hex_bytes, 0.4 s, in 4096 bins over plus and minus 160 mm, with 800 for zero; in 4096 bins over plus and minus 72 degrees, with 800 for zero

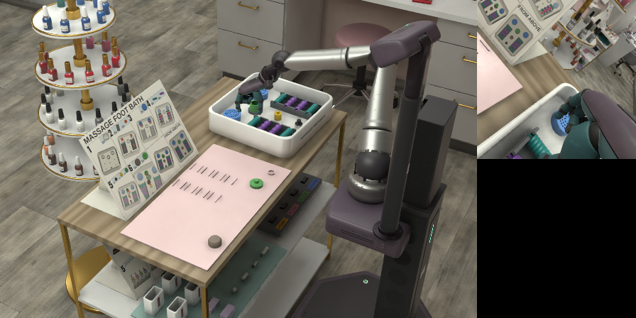R 40 1355 2108, 1 100 2, -97 0 23, 37, tips 15 11 125, 15 82 126, 6 43 74, -10 40 66, -22 40 58. Base. Camera 1474, 0 60 80, 100 0 0

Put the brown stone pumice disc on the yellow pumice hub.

CC07D07FB8008008009E280080080080080080080080080080080080080E7F2808800800800
